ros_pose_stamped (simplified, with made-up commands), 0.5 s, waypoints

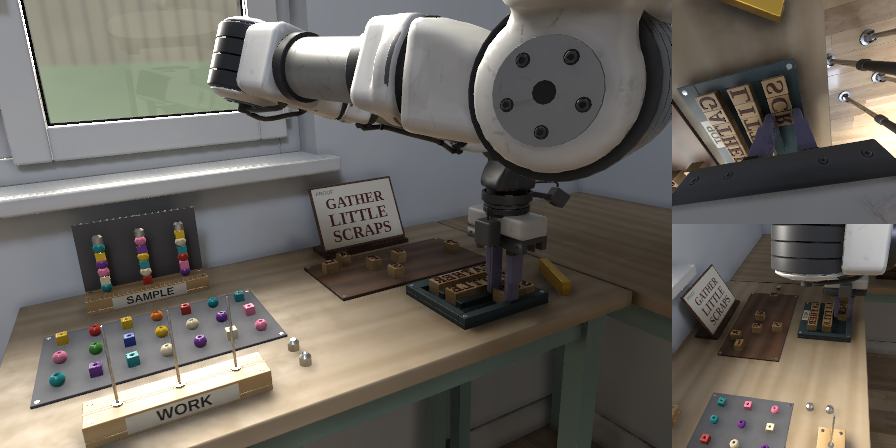R 427 -318 26, 0 0 -100, -94 35 0, 25. Base. Camera 129 339 336, 67 -69 -27, -72 -69 -6
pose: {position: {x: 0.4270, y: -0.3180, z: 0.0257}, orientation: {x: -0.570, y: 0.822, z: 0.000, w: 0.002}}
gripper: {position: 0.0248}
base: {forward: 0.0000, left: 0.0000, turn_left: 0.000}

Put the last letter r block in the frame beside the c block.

pose: {position: {x: 0.4270, y: -0.3195, z: 0.0255}, orientation: {x: -0.570, y: 0.822, z: 0.001, w: 0.002}}
gripper: {position: 0.0398}
base: {forward: -0.0002, left: 0.0000, turn_left: 0.000}
